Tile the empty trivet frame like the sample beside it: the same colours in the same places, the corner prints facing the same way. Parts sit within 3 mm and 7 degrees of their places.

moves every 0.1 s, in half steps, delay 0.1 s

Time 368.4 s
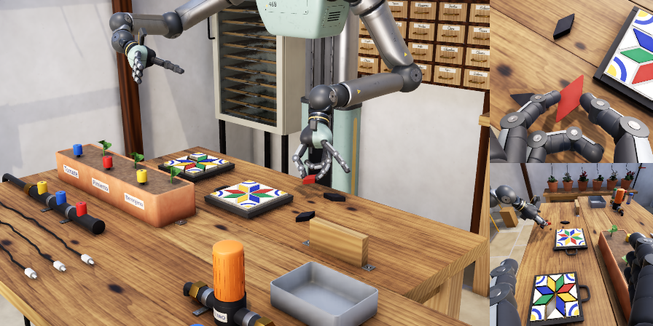C518 R433582718560531426424493435126t500425645i523574647m500574647r477574647e431558835 L541642649477579443408501538022t500519644i523397628m500480648r477522598e629593732

L447498547501536502500e503498510
L447498547501536502500e503498501
L449498546501536502500e498500496
L447498547501538502500e495504494
L447498545501538502500e490506489
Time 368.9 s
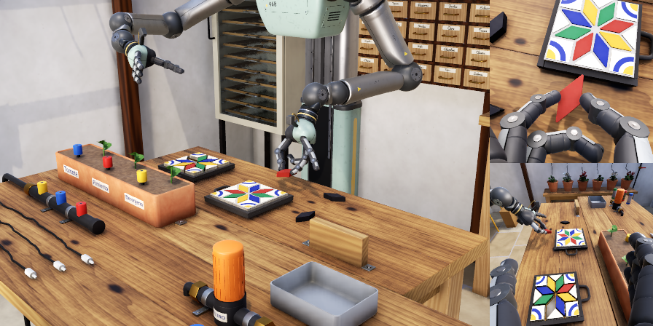C518 R433582719560531426424493435126t500425645i523574647m500574647r477574647e431558835 L526642662458579454426500568022t500519644i523397628m500480648r477522598e629592732

L448498544500536500500e486508485
L449498546500536500500e484510481
L448498544501536502500e479512477
L448500544501536502500e473512473
L447500545500536500500t500503501m500498500
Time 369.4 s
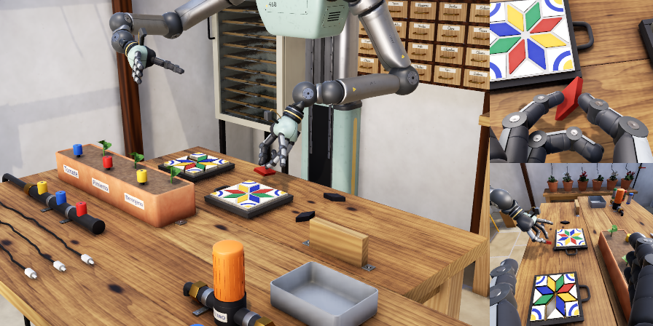C518 R432582719560531426424493435126t500425645i523574647m500574647r477574647e431558835 L510642675445578471454501589007t500514642i523397628m500489645r477522598e625595727

L447498545500538500500
L450498543503536501500
L469498527503522501500
L491500509t500501501m500499500
hold
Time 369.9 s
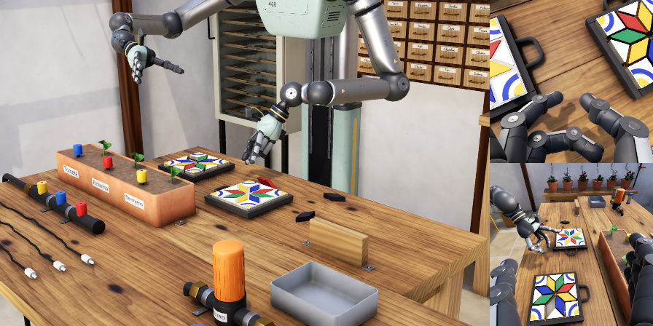C518 R432582719560531426424493435126t500425645i523574647m500574647r477574647e431558835 L500642683440579485476500597020t500520645i523397628m500482647r477522598e617598722

Lt500505500m500495500
Lt500508500m500492500
Lm500492500
hold
hold
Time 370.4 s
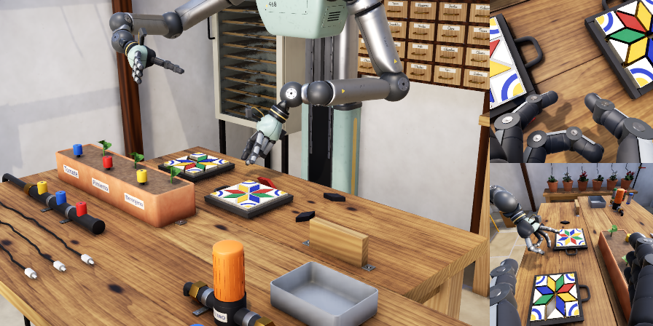C518 R432582719560531426424493435126t500425645i523574647m500574647r477574647e431558835 L500642683440579485476500597034t500526645i523397628m500475647r477522598e617598722

hold
hold
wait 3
L508498498500494500500
L515498495500486500500
L526498489500478500500
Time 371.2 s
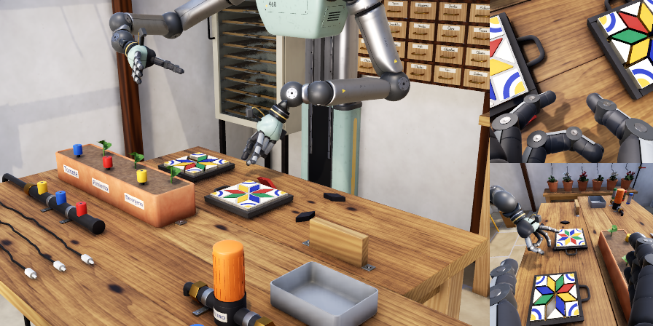C518 R432582718560531426424493435126t500425645i523574647m500574647r477574647e431558835 L502642682441579481469500595036t500527645i523397628m500474647r477522598e618598724

L533498486498470501500
L537498484498466501500
L538498483500466500500
L538498483500464500500
L537500481499464498500
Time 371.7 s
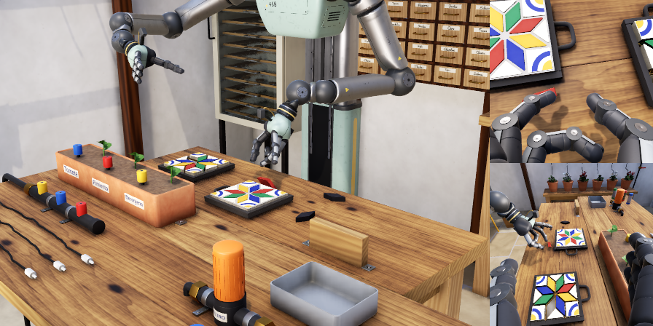C518 R432582719560531426424493435126t500425645i523574647m500574647r477574647e431558835 L511641678449579465443499582036t500527645i523397628m500474647r477522598e625595731

L536502482497466499500
L534502483497470499500
L526506489500478500500
L515508495500486500500
L507506496
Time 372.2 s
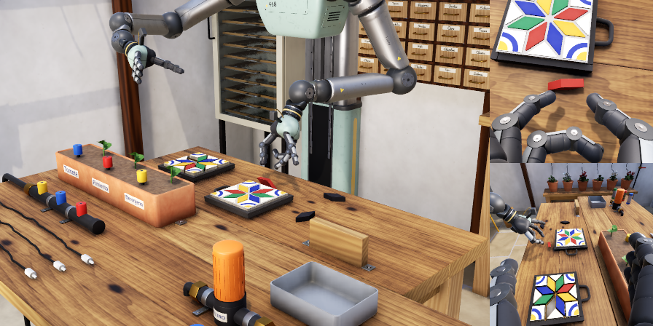C518 R432582719560531426424493435126t500425645i523574647m500574647r477574647e430558835 L518643674459579454425500567036t500527645i523397628m500474647r477522598e625595733

L504502498
hold
hold
L493492490503498496500e483508484
L482486478508496494500e463518476
L469496462512494489500e433528478
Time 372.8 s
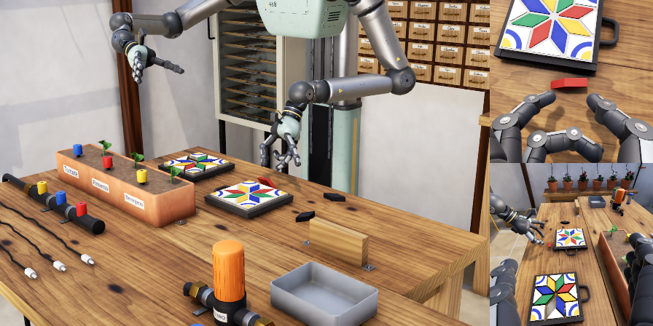C518 R433582719560531426424493435126t500425645i523574647m500574647r477574647e431558835 L517642673461580455424500565036t500527645i523397628m500474647r477522598e621597730

L465512453516492487500e414532485
L475520468512494492500e434522498
L493524490504498496500e471510508
L503514501
hold
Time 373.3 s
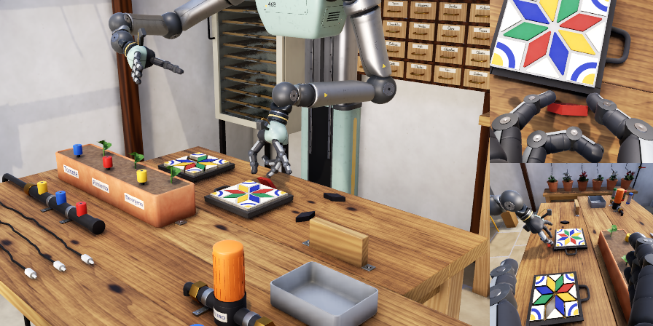C518 R432582718560531426424493435126t500425645i523574647m500574647r477574647e431558836 L511647665469587461422500562036t500527645i523397628m500474647r477522598e608601729

hold
L502500499
hold
hold
Lt500488501m500506502
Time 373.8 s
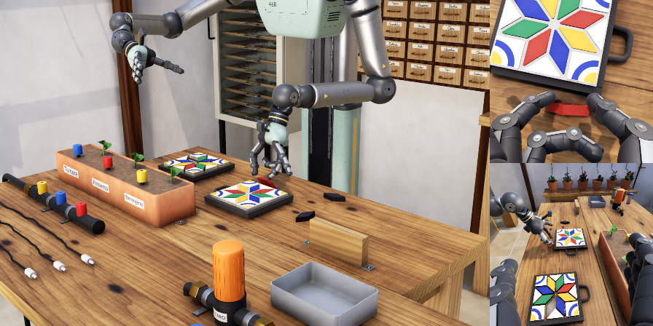C518 R432582719560531426424493435126t500425645i523574647m500574647r477574647e431558835 L511647665469587461422500562036t500527645i523397628m500474647r477522598e608601729

hold
Lt500488500m500506501
Lt500490499m500509499
Lm500510499
Lm500509499
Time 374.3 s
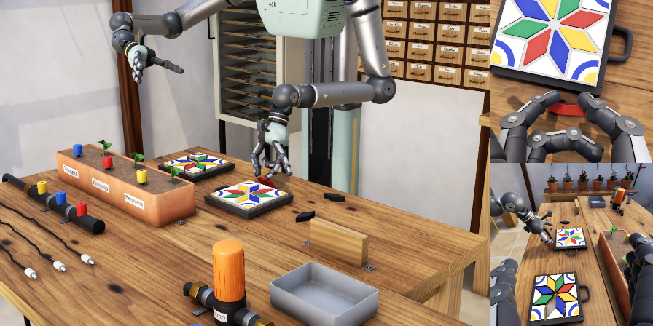C518 R432582719560531426424493435126t500425645i523574647m500574647r477574647e431558835 L511647665469587461422500562015t500514645i523397628m500482648r477522598e609601729

Lm500507499
hold
hold
L499508498
L498516496
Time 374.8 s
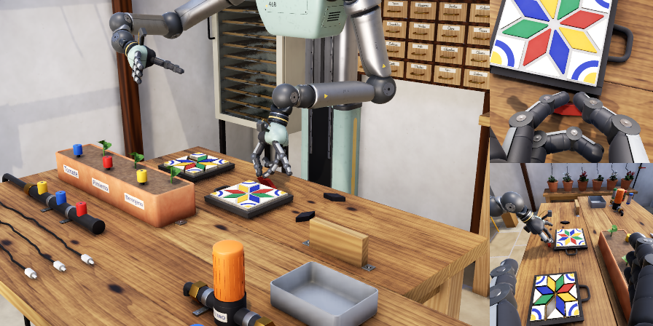C518 R432582719560531426424493435126t500425645i523574647m500574647r477574647e431558835 L511647665469587461422500562003t500511645i523397628m500490647r477522598e608601729

L499518498
L503516501
L506508504
L507500505
L508496507
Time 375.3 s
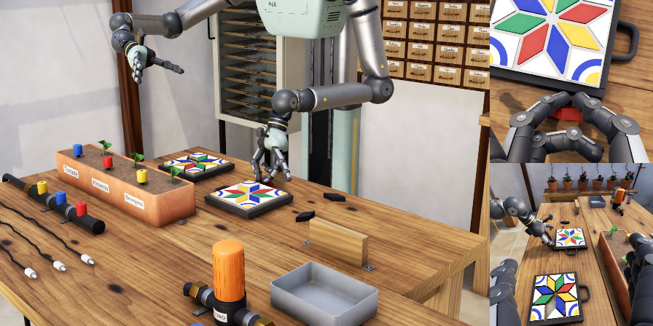C518 R432582719560531426424493435126t500425645i523574647m500574647r477574647e431558835 L511651665469587461422500562003t500511645i523397628m500490647r477522598e608602731

L509496509
L510496511
L510496511
L509496509
L509498509
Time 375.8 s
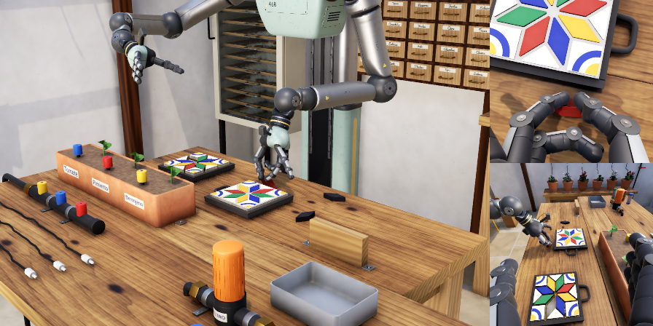C518 R432582719560531426424493435126t500425645i523574647m500574647r477574647e431558835 L513650667469587461422500562003t500511645i523397628m500490647r477522598e611601731

L509498509
L506498508
L505496506
L507494505
L505488502
